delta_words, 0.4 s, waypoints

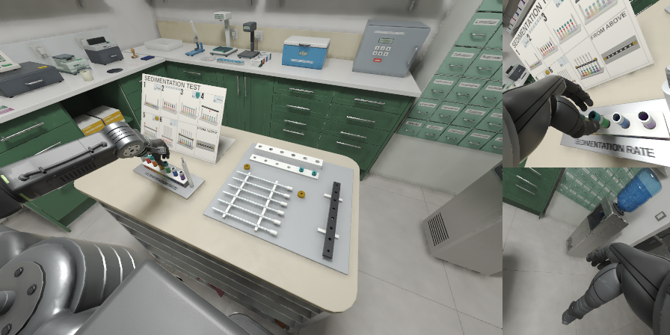R 475 280 69, 0 100 0, 85 0 53, 81, tips 13 -10 103, 18 89 104, 3 90 105, -11 90 102, -24 88 86. L -308 436 476, 0 100 8, 5 8 -100, 23, tips 13 -21 104, 20 -57 105, 5 -57 105, -8 -34 55, -18 -34 49. Base. Head 29 45. Camera 1397, 0 70 71, 100 0 0

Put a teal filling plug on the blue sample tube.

R right 0 tipaway 0m500500500r500500500 L right 80 up 20 away 10 tipaway 5 cw 7 close 1t500499500i500499500m500500500r500500499l501501501 B500500500 E496499
